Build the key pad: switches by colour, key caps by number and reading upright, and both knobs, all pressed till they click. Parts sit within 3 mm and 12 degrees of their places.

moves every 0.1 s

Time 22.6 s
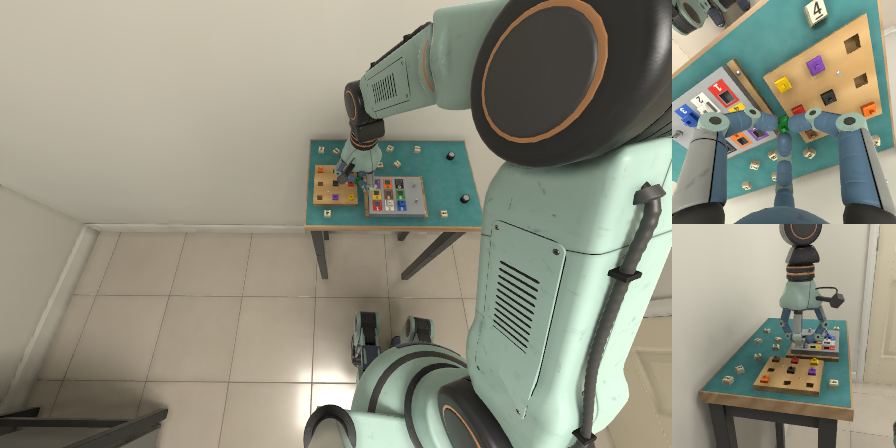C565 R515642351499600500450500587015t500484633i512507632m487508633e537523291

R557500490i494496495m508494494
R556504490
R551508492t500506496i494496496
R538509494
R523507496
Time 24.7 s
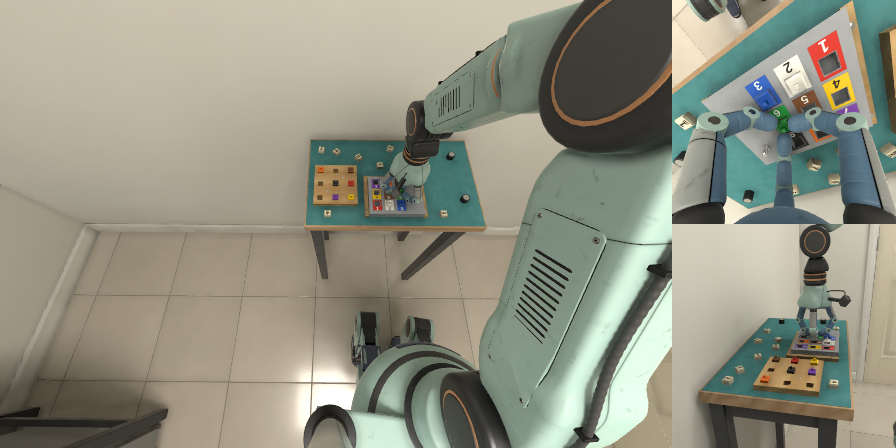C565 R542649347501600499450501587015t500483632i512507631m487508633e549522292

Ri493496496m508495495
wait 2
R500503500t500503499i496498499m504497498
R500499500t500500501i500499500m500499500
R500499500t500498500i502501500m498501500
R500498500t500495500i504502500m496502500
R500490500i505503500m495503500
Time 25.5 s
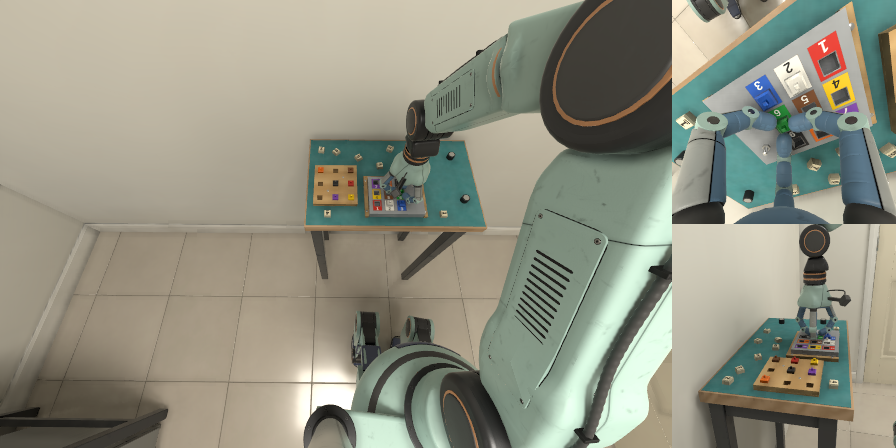C565 R542649347501600499450501587018t500481632i514507632m485509633e549522291

R499484500t500498500i504503500
R494488503i503502501
R487496508
R474500516
R464501523
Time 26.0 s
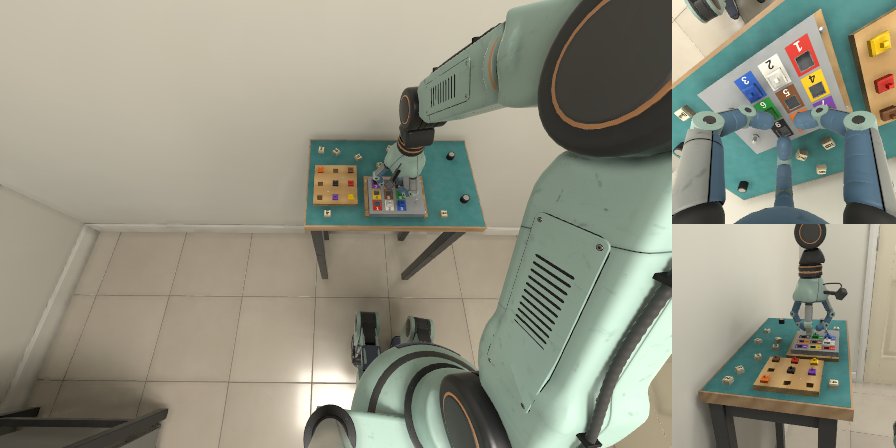C565 R536644351501600499450501587026t500479632i518510633m482511633e546522291

R457500526
R456500527501500500500t500499500i500501500
R456501527
R459501525501500501500
R469504518
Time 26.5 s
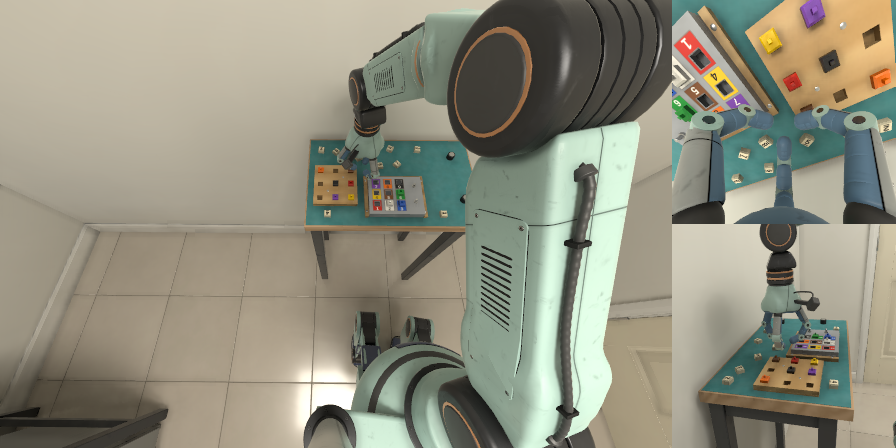C565 R513644364501600499450501587027t500478632i518511633m482511633e536531299

R482507510
R492506505
R498504502
hold
hold
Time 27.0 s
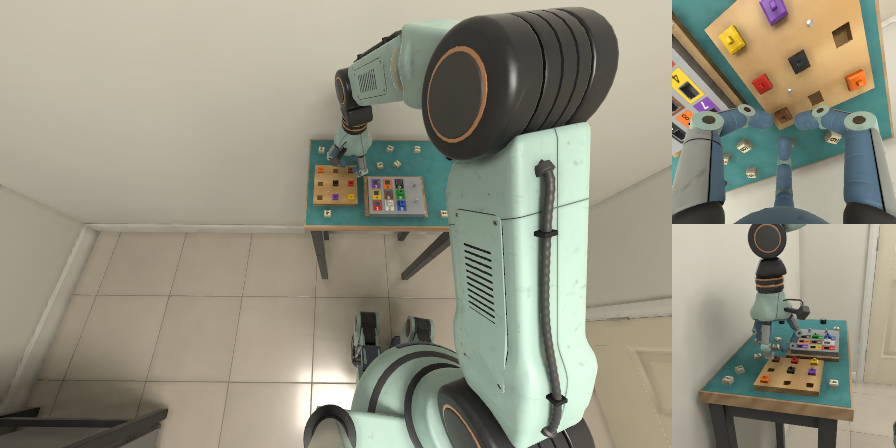C565 R508647367500600500450501587027t500478632i518511633m482511633e533535302

hold
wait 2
R500503499
R500507499
R500509499
R500508500t500505500i496497500m504497500
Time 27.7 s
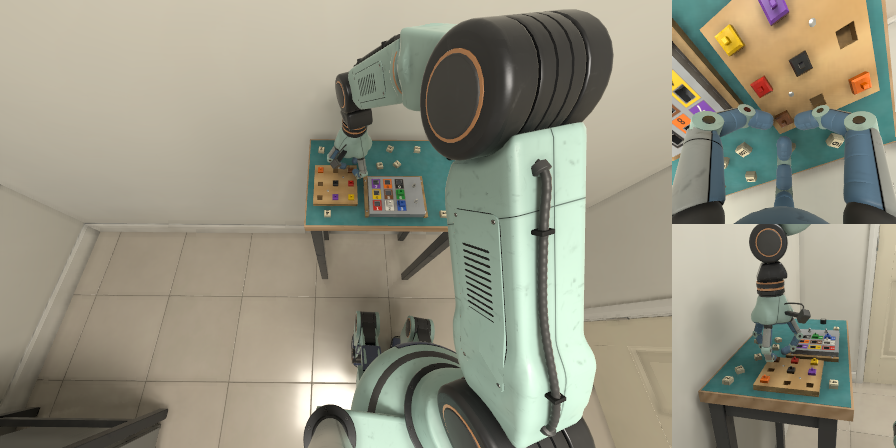C565 R508649367500600500450500587027t500478632i518511633m482511633e533536302

R500506500
R500504500t500505500i496497500m504497500
Rt500504500i495497500m505497500
Rt500503500m505498500
Rt500499500i495497500m505498500
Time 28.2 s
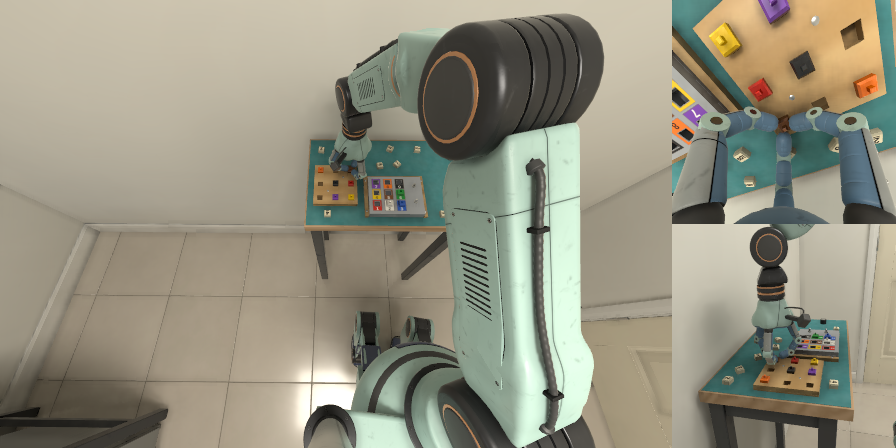C565 R508651367500600500450500587015t500484633i513507633m487507634e533537303

R500501500t500501499i497499498m503499498
Rt500503497i495497495m505497495
Rt500506496i492497493m508496493
hold
Ri493496496m507495495
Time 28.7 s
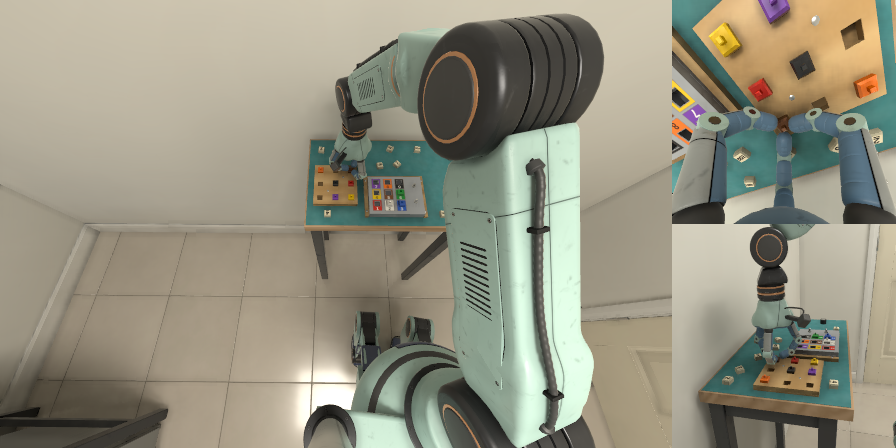C565 R508651367500600500450500587015t500483633i512508632m487508633e533537303

R500497500
R500492500i494495496
R503484498
R509476493
R521478484
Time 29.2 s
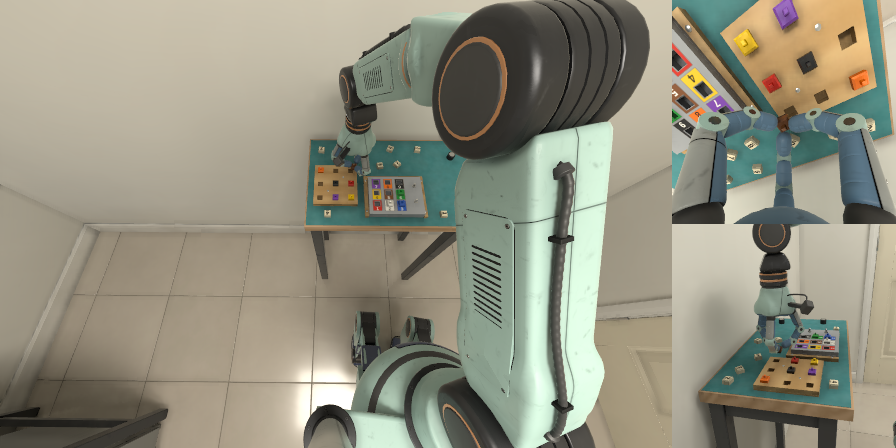C565 R511643365500600500450500586015t500483633i512508633m487507633e534532300

R534488473
R543499467
R545506465
R538508470
R525508479500500500500i494494495
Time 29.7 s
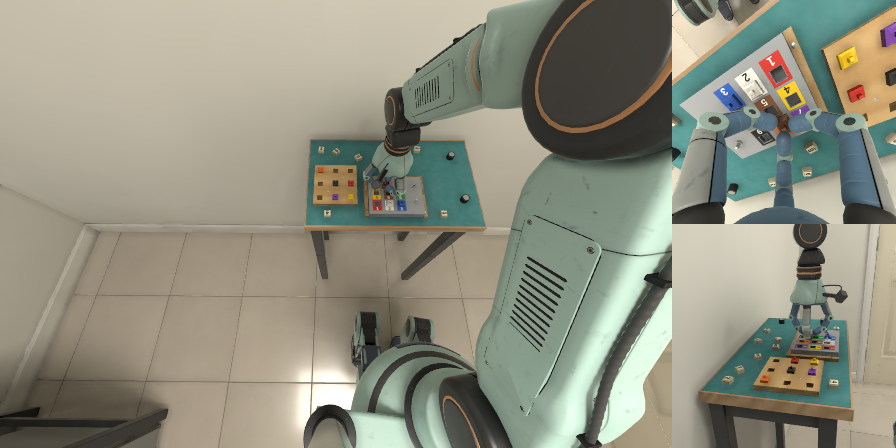C565 R532644349500600500450499587015t500483633i512508633m487507633e544521290

R513506489
R505505496
R501503499
hold
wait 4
R500501501
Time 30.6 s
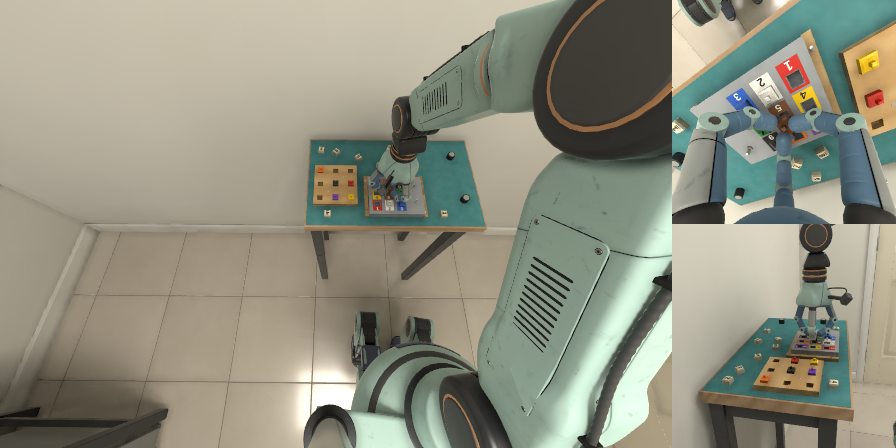C565 R534646347500600500450500587015t500483633i512507633m487507633e546520289

R500503501i495494495m506494495
R500504501
R500505500
R500506500
R500507500
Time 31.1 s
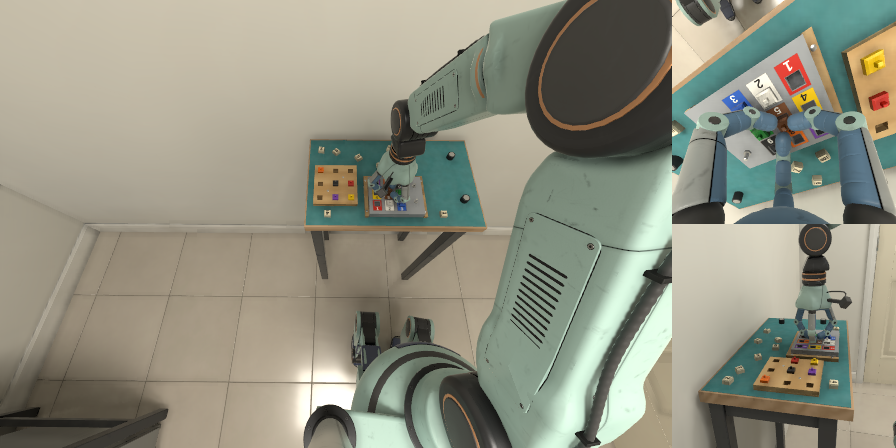C565 R534648347500600500450500587015t500483633i513506633m487506633e546522291

R500507500
R500508500
R500508500499500500500
hold
Ri492498496m508497496
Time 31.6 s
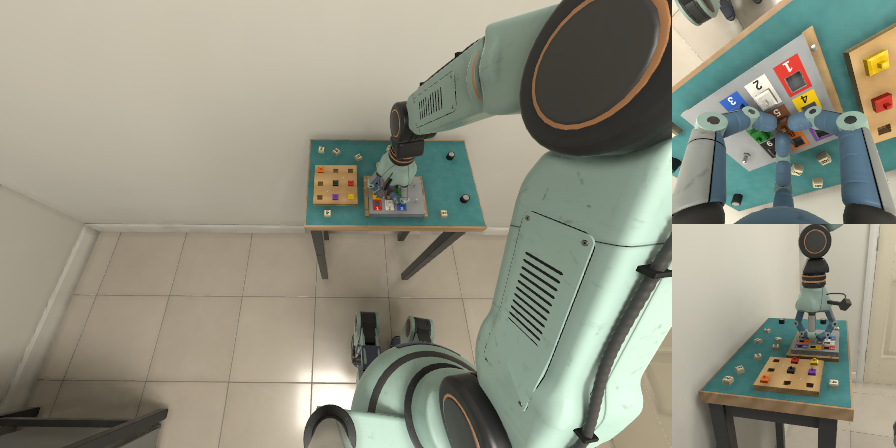C565 R534649348500600500450500587015t500483632i514506631m486507632e545522292

hold
R500506500t500505498i494498497m506497497
R500502500t500501499i498499499m502499499
R500499500t500499500i501500500m499500500
R500498500t500496500i503501500m497501500
R500497500t500496500i504502500m496502500
R500491500i504503500m496503500
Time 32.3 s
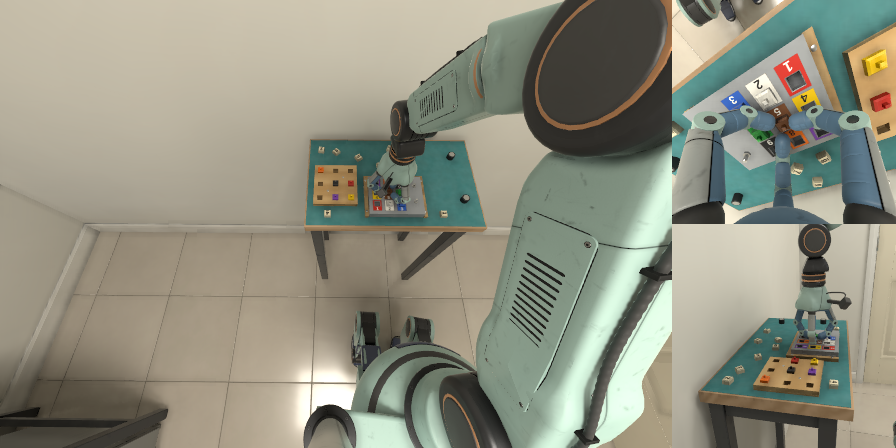C565 R534648347500600500450500587020t500480632i516506632m484507632e546522291

R499485501t500499501i503503501m497503501
R493489502i502503501
R485496503
R472500507
R461500510m500501500
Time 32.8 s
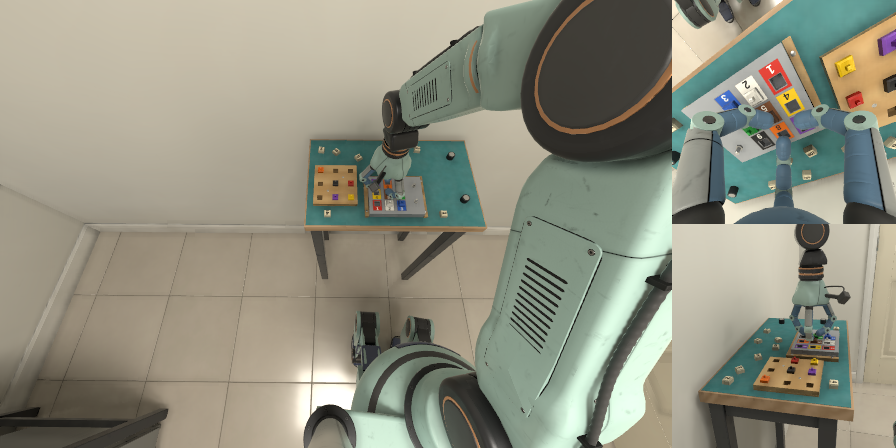C565 R527644349500600500450500587026t500479633i519510632m482510632e543521290

R454500511i500501500
R452501511
R452500512
R456501511
R468504507
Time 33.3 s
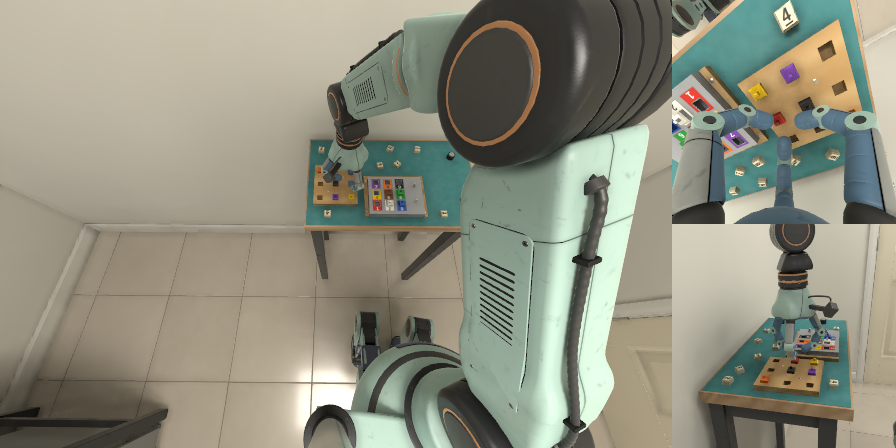C565 R503644354500600499450501587027t500479633i519511632m482511632e532528295

R480507505
R491506503
R497504500
hold
hold
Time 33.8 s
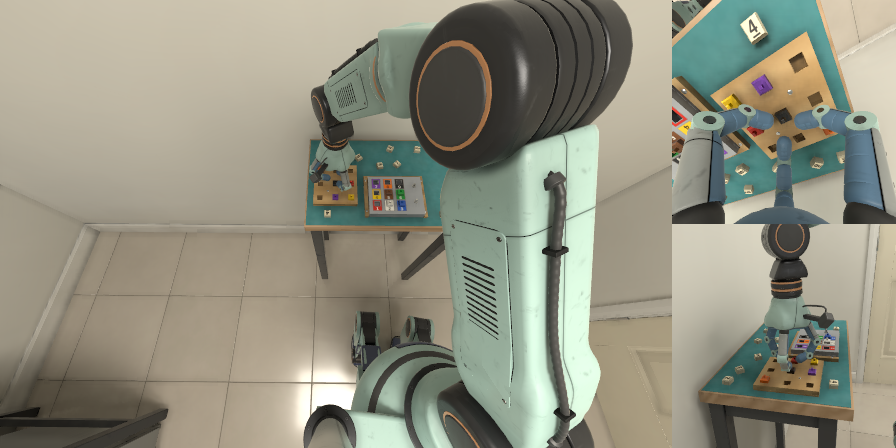C565 R497647356500600500450500587027t500479633i519511632m482511632e529531296

hold
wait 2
R501504500
R501507500
R501509500
R500509500t500505500i496498500m504497500
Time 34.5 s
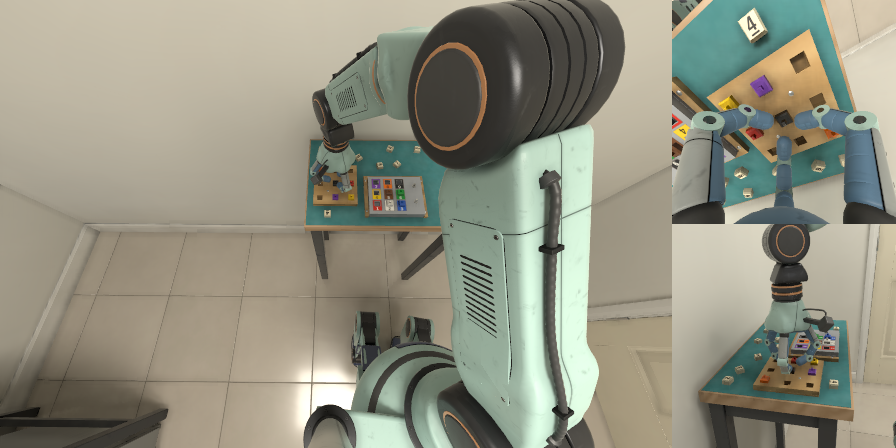C565 R497649356499600500450500587027t500479633i519511632m482511632e528532297

R500507500
R500504500t500505500i496498500m504497500
Rt500504500i496497500m504498500
Rt500499500i496497500m504498500
Ri496497500m504498500
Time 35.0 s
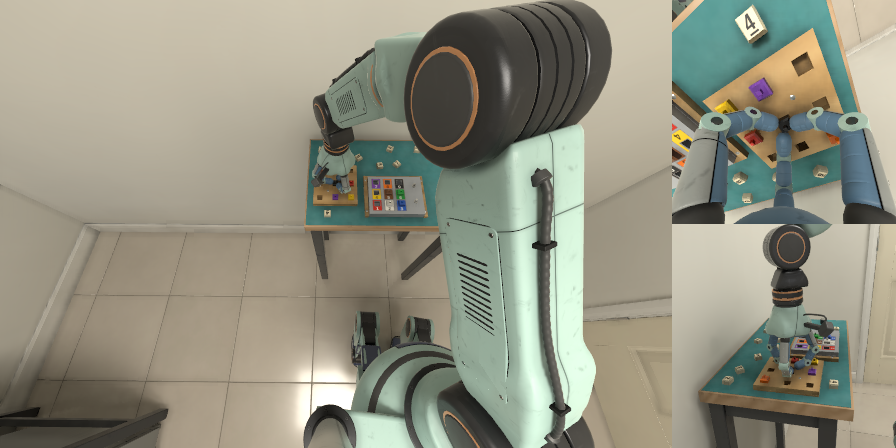C565 R497651356500600500450500587015t500484633i514508633m487507633e528532298

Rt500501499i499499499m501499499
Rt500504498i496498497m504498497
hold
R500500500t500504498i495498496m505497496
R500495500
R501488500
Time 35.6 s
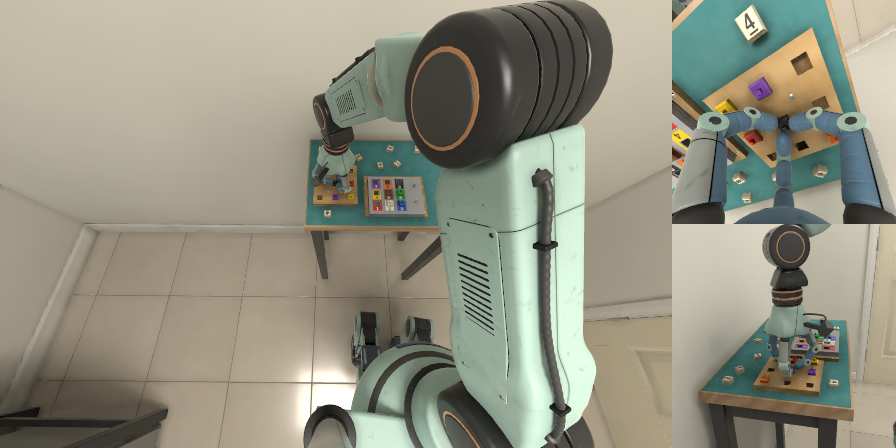C565 R497651356500600500450500587015t500484633i513507633m487507633e528532298

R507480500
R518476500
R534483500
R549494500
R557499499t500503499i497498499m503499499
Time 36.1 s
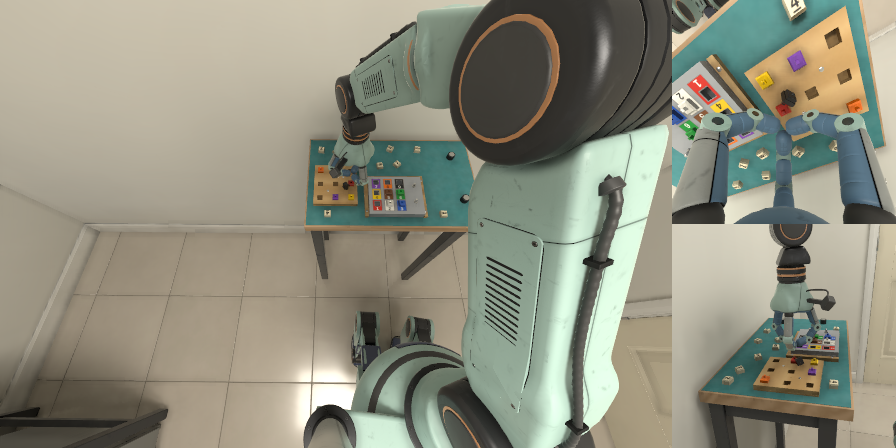C565 R511642356499600500450500587006t500487631i509505629m492504629e536526294

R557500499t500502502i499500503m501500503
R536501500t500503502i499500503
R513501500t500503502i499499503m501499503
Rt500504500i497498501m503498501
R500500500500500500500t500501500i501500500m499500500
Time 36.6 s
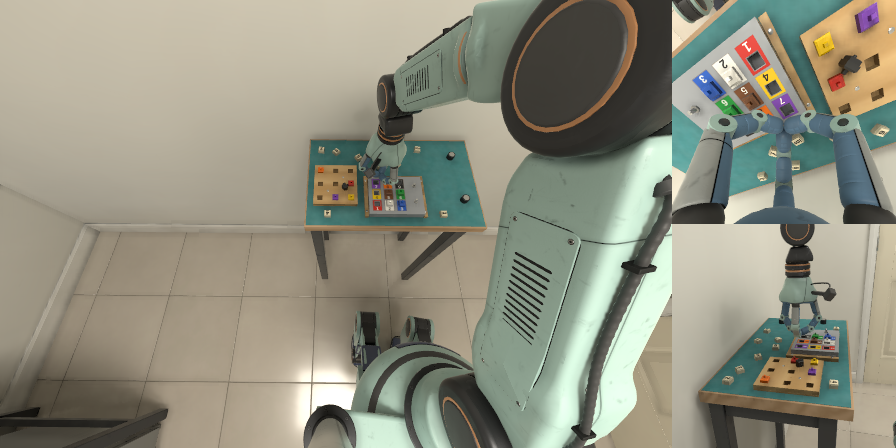C565 R527642356499600500450500587001t500491633i508504633m493504633e543524292

Rt500488500i511506500m489507500
hold
R499500500
Rm496502500
Ri501501500
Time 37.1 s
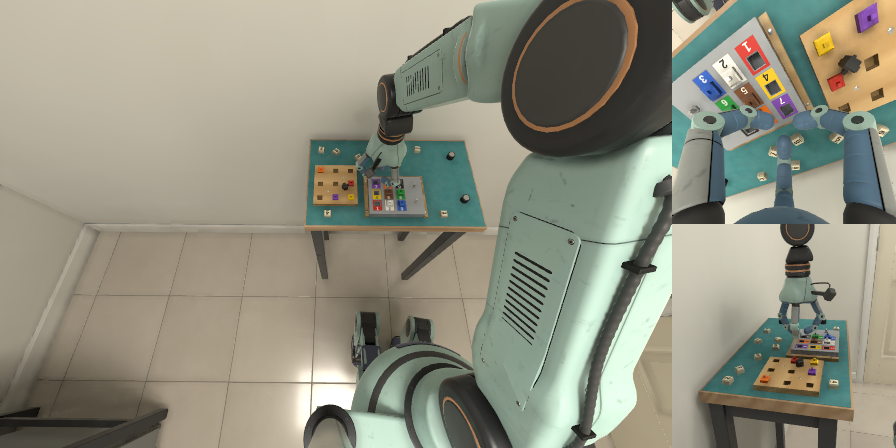C565 R527642356499600500450500586026t500479633i518510633m482510633e543524292

hold
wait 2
R499500500500499500500
R492500499498495502500
R481500499496488504500
R463501497493477507500
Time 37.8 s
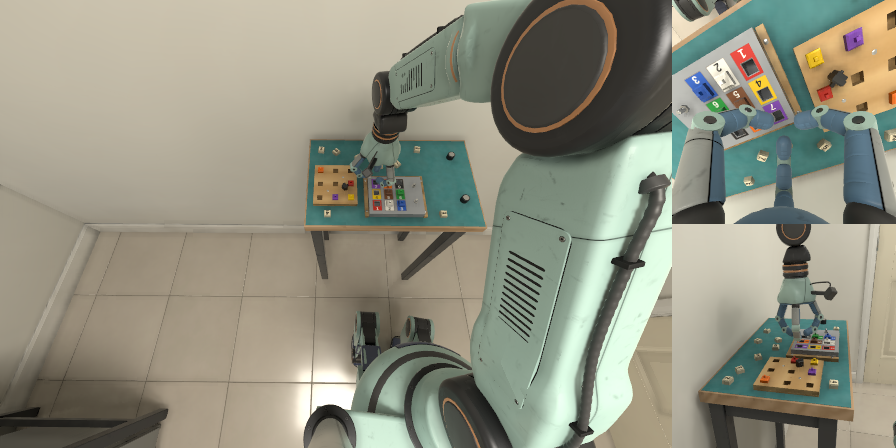C565 R521642355496600495439501579026t500479633i518510633m482510633e542525294

R450501496490467512500
R458500497490463515500
R473501499492464517500
R488505500494473514500
R497508500497484509500
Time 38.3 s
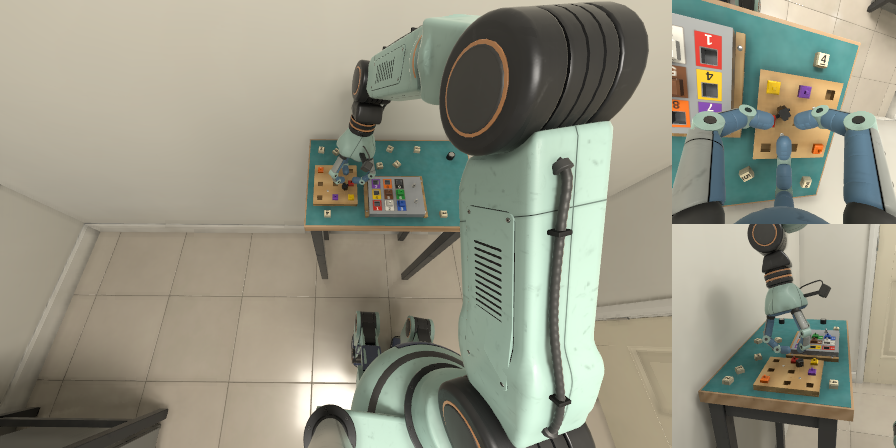C565 R505643353481595474406491533026t500479633i518510633m482510633e537534302

R500507500499492505500
R500504500
R500502500
hold
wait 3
R499501499t500502499i498499499m502499499
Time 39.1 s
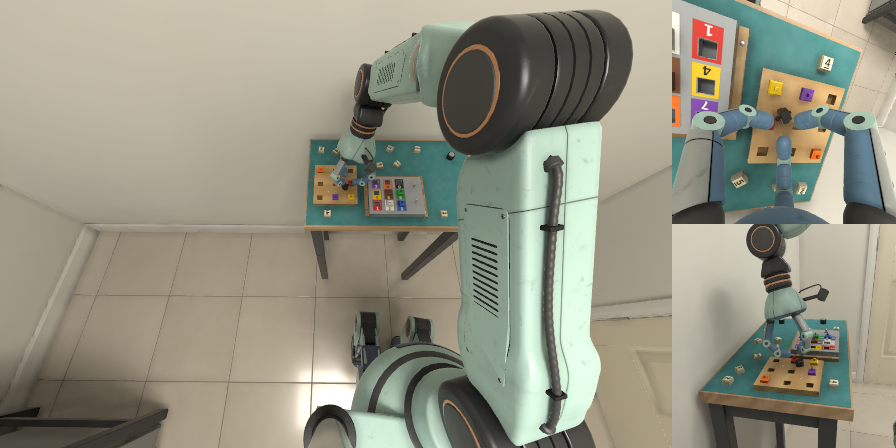C565 R505645353480594472405488529026t500479633i518510633m482510633e537536303

R498502497t500504498i495497497m505497497
R497504496499500500500t500502499i498499499m502499499
R497506496t500503499i497498498m503498498
R498508498t500499501i502501501m499501501
R500508499
